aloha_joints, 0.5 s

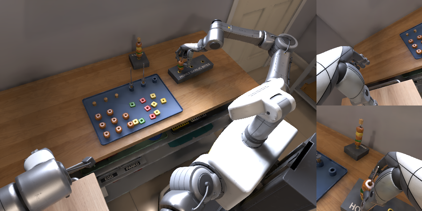R joints 50 85 -41 111 -99 56 -127, 580 -285 101, 2 34 -94, 100 -6 0, 15, tips 16 29 122, 18 72 124, 7 48 72, -11 45 64. L joints 124 129 -86 109 -75 90 -172, 359 504 324, 0 0 -100, -100 0 0, 104, tips 9 10 133, 25 -112 135, 6 -113 135, -11 -113 131. Torso joints 558. Camera 33 485 967, 39 -45 -80, -69 -72 6
[2.165, 2.245, -1.509, 1.897, -1.309, 1.567, -3.007, 1.00, 0.009, 0.010, 0.133, 0.025, -0.112, 0.135, 0.006, -0.113, 0.135, -0.011, -0.113, 0.131, 0.871, 1.486, -0.710, 1.946, -1.734, 0.972, -2.219, 0.14, 0.016, 0.029, 0.122, 0.018, 0.072, 0.124, 0.007, 0.048, 0.072, -0.011, 0.045, 0.064, 0.558]

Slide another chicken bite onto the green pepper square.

[2.165, 2.246, -1.509, 1.897, -1.309, 1.567, -3.008, 1.00, 0.009, 0.010, 0.133, 0.025, -0.112, 0.135, 0.006, -0.113, 0.135, -0.011, -0.113, 0.131, 0.870, 1.484, -0.712, 1.947, -1.740, 0.971, -2.216, 0.12, 0.016, 0.030, 0.122, 0.018, 0.071, 0.123, 0.007, 0.048, 0.072, -0.011, 0.045, 0.064, 0.558]
